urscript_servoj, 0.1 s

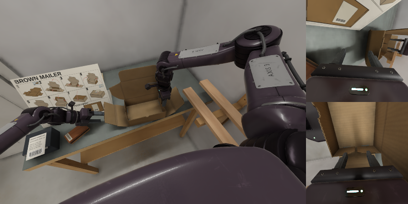R joints 98 39 -122 90 -62 5 56, 508 -227 83, 1 0 -100, 100 -7 1, 59. L joints 59 50 -83 77 -44 27 115, 533 150 56, 8 -74 -66, -5 -67 74, 70. Torso joints 751. Base. Head -20 54. Camera 120 -23 672, 55 -20 -81, -34 -94 0
servoj([1.7083, 0.6785, -2.1301, 1.5791, -1.0904, 0.0927, 0.9699]) # right
rq_move(118) # right
servoj([1.0366, 0.8709, -1.4536, 1.3402, -0.7693, 0.4793, 2.0100]) # left
rq_move(93) # left
set_torso([0.751])
set_base([0.000, 0.000, 0.0000])
set_head([-0.3511, 0.9482])

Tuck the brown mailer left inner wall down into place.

servoj([1.6892, 0.6679, -2.1379, 1.5574, -1.0794, 0.0978, 0.9604]) # right
rq_move(115) # right
servoj([1.0408, 0.8690, -1.4105, 1.4241, -0.7761, 0.4301, 2.0779]) # left
set_torso([0.750])
